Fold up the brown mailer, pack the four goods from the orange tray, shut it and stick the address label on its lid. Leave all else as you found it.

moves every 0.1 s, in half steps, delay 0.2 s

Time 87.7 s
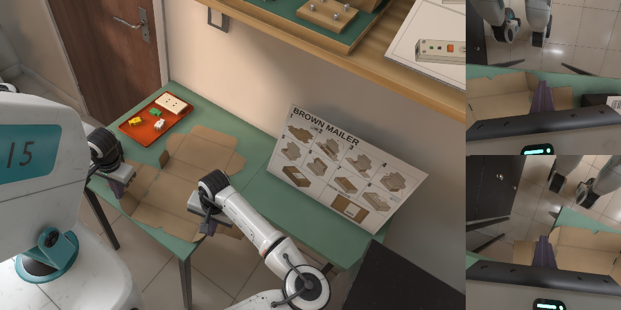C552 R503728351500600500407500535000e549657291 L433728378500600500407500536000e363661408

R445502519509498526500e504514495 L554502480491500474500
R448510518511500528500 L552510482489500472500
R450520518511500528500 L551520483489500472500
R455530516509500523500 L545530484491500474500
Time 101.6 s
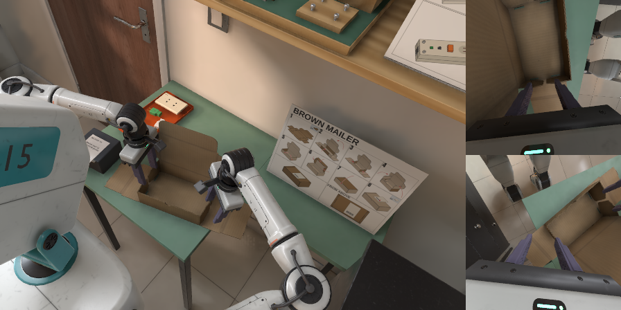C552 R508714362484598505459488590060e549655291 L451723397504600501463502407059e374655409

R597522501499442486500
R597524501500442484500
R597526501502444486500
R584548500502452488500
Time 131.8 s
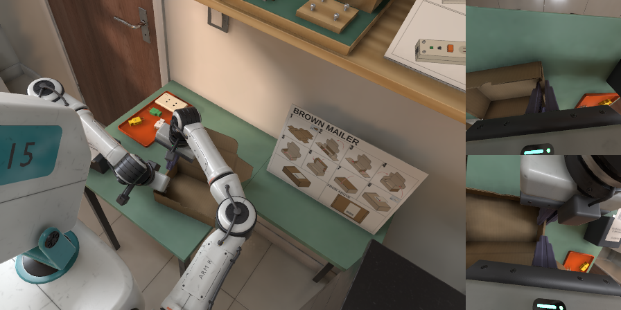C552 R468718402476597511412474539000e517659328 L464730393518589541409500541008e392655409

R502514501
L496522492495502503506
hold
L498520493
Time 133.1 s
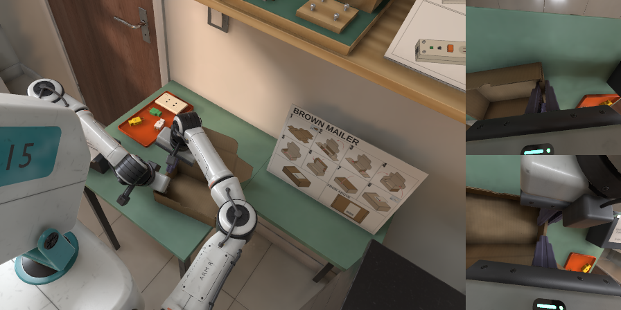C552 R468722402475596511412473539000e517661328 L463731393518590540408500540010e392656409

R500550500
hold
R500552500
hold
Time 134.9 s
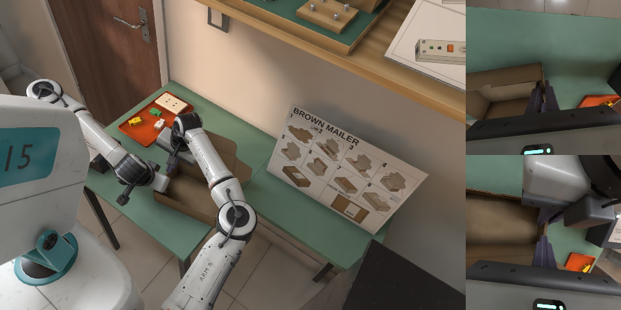C552 R468722402475596512412472539000e517661328 L463731393518590540408500540009e391656409

R504490485498498496520 L500494500
R537470463495498493500 L492452485
R575456443495498490500 L480408475497500500508
R597464435 L459406502496500502500
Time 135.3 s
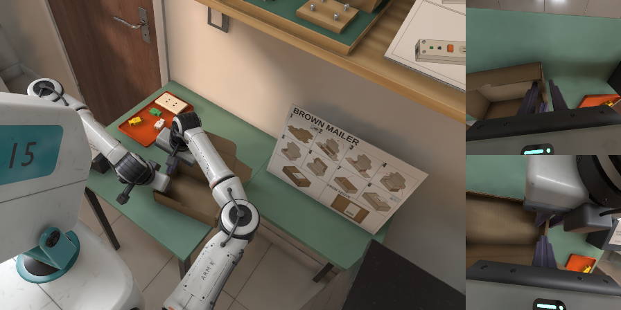C552 R469720400477597510411475539000e518660327 L463729393517590539409500541030e391656409

R604478436e579480428 L438426545
R604484439498500499500e572490427 L430450577495500503500
R607486439498500499524e565496424 L432470592495498503500
R609488440 L455492606495498503500
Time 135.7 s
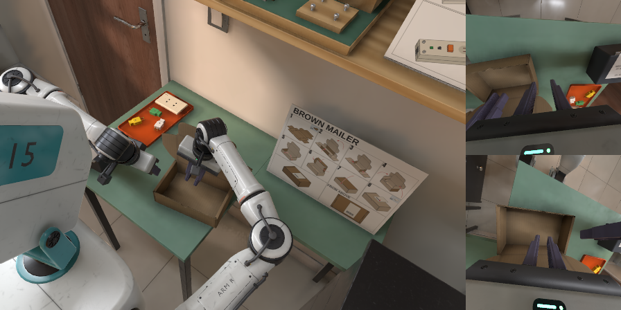C552 R491713386481598509410479539020e534655314 L453711397517591537409500541038e379647408

R609490443 L478512615495498503500
R609490446 L493526620493498505500
R612490446 L503532620495498503500
R612490446 L508534620495498503500e522510508
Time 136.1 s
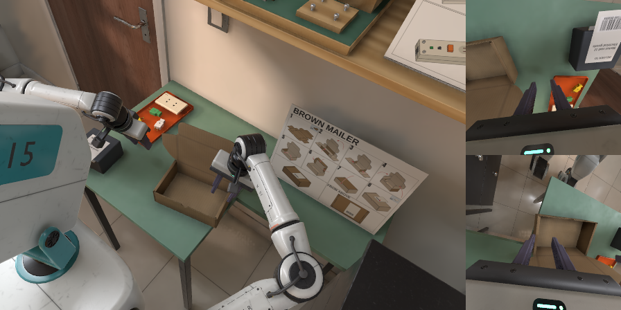C552 R514710372481598509410479539044e546654297 L445710421515593532408500540038e361651406

R602492451 L508534620495500503500
R563494469 L510532621495500503500
L508534611496498502500
L504522569
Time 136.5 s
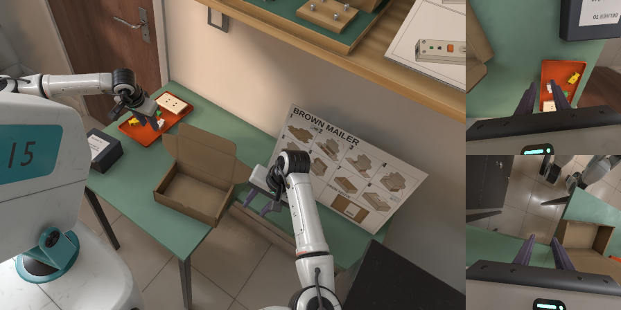C552 R537708361480598509410479539044e552656282 L446717448512596527408500540038e365654408

L505508522
hold
R500502500 L503500500502500501500
hold
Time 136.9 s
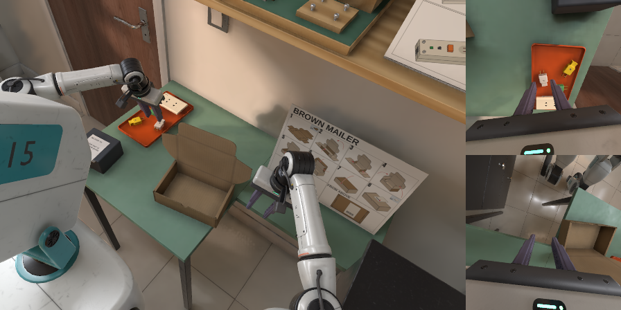C552 R537707361481598508410479539044e553656281 L447720460511596525408500539038e373657409

hold
hold
hold
L504528508
L505552515
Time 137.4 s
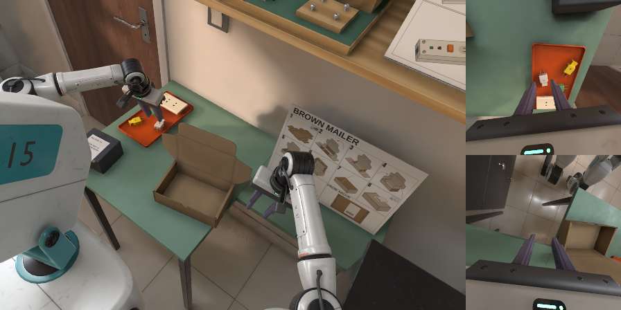C552 R537708361481598508410479539044e553656281 L447720460510596526408500539038e373656409

L504558517
L505550515
L505538510
L505526507
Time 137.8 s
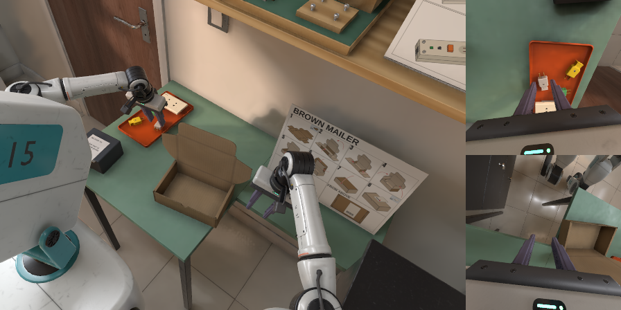C552 R537708361481598508410479539044e553656281 L448730463510596525408500539038e375660410

L502514504
hold
hold
L500500500500500500462
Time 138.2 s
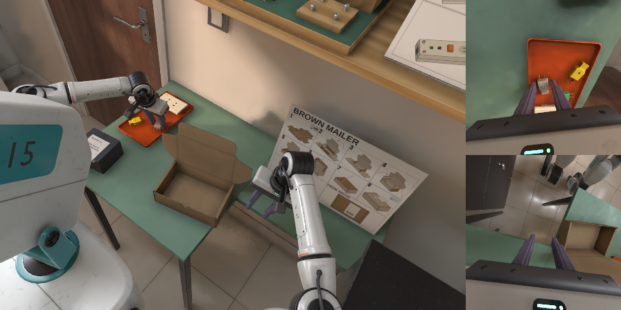C552 R537708361481598508410479539044e553656281 L449735464510596526408500539038e377663410

hold
hold
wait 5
L500500497
hold
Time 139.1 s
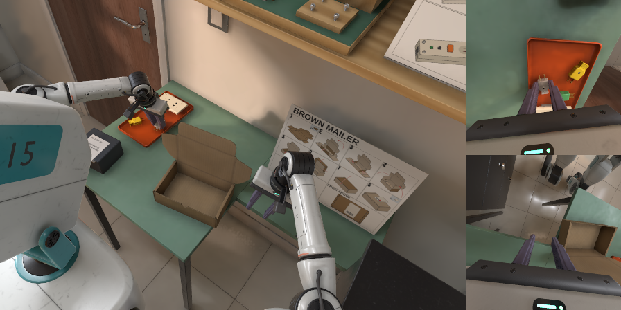C552 R537708361481598508410479539044e553656281 L449735464510596526408500539027e377663410

hold
hold
L498472496500498500500
L496446483500496500500
L492442448500490500500
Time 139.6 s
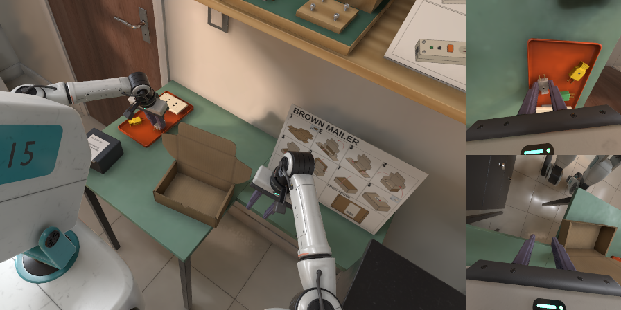C552 R537708361481598508410479539044e553656281 L449735464510596526408500539027e377663410

L484456413500484500500e455470491
L480466391499480502500
L480470381496478502500
L480472378497478500500
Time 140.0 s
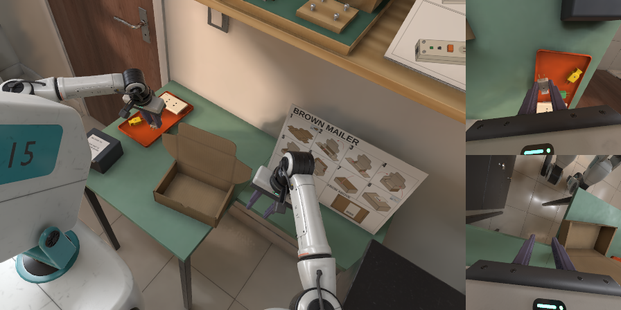C552 R537708361481598508410479539044e553656281 L447724453509596527405500532027e370657409

L479474377497476500500
L479474377496476502500
L487476379497472503500e520476501
L514480388497456503500e564468508
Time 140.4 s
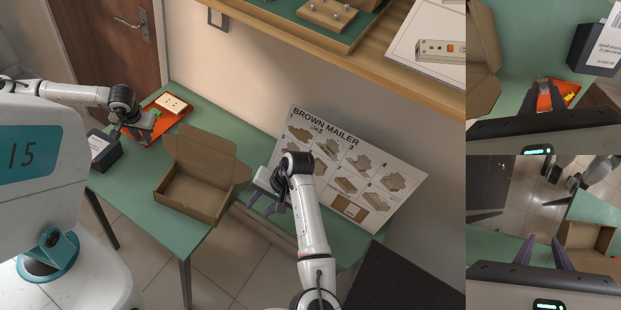C552 R537708361481598508410479539044e553656281 L442717427505596528401500515027e364654407

L544484401497440503500e609462508
L570490423497430503500
L588496443499424502500
L594498448500422500500e634480475
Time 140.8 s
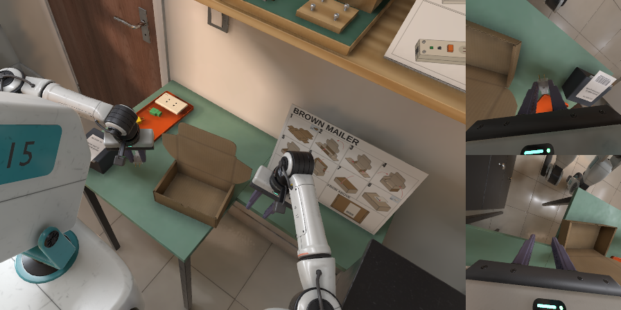C552 R537708361481598508410479539044e553656281 L444713403494596527401499483027e377647408

L594500451500422500500e623472460
L594506454501422498500e611486456
L590520456501428498500
L561552468500450497500
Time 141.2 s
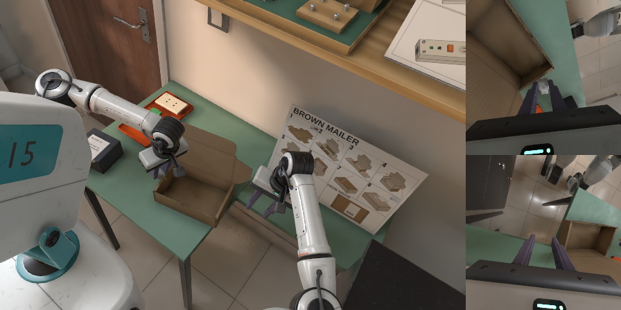C552 R537708361481598508410479539044e553656281 L464712390478596518428496431027e408642402

L530580486500474497500
L511582496500490497500
L503570500
L500556500
